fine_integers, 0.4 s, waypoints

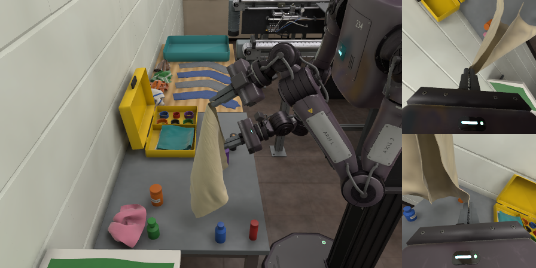R 466 -16 225, 93 15 -34, 28 -88 38, 2. L 495 105 471, 79 -8 -61, -39 70 -60, 2. Base. Camera 503 854 905, 4 -81 -59, -100 -3 -2
46617,-1646,22536,23583,6978,17085,193,49544,10544,47095,-8286,21219,-5161,184,0,0,0

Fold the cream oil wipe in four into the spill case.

45658,-4631,24035,23235,9350,15298,0,48223,11982,45520,-10131,20931,-5339,69,-5,4,1
